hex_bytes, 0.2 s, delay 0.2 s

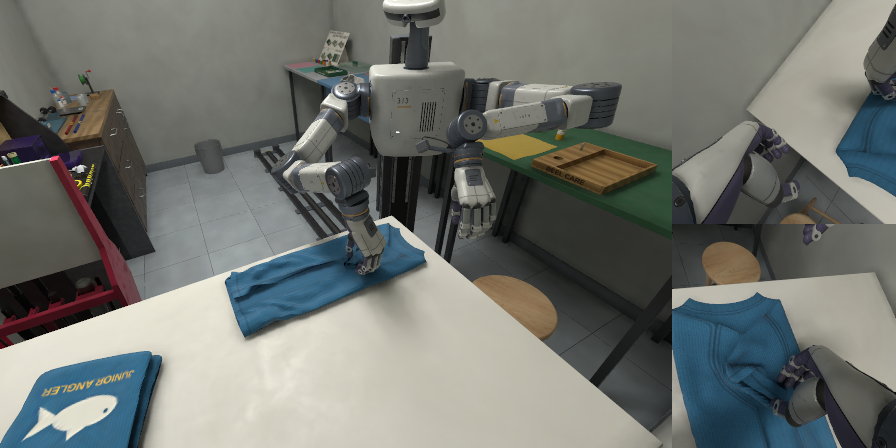R 27 523 588, -37 91 20, 79 42 -44, 23, tips 15 28 124, 21 66 126, 4 66 125, -13 66 122, -27 68 110. L 272 459 614, 0 100 0, -4 0 100, 42, tips 15 -18 124, 21 -75 126, 4 -76 125, -12 -76 122, -27 -78 109. Base. Camera 1362, -3 58 81, 100 5 0

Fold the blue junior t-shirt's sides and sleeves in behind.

80A7A2824800800800C1D8008008008008008008008008008008008008008008008008008008008008008FD800800800800800800800800800800800800800800800800800800
